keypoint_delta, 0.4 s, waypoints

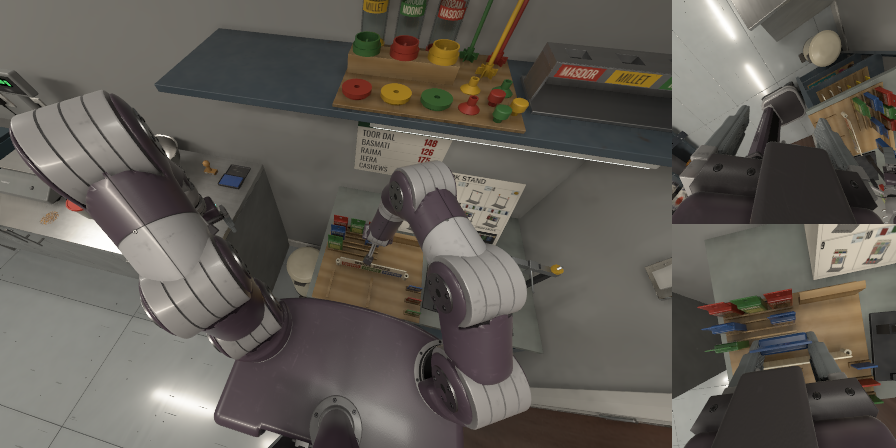R 147 779 441, 11 88 46, 97 0 -23, 62. L -335 593 333, -1 100 0, 81 0 59, 94. Base. Camera 984, 0 85 53, 100 0 0

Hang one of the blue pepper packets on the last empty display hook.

R564462438505506488497503490 L500500500501500500501500500 B500500500
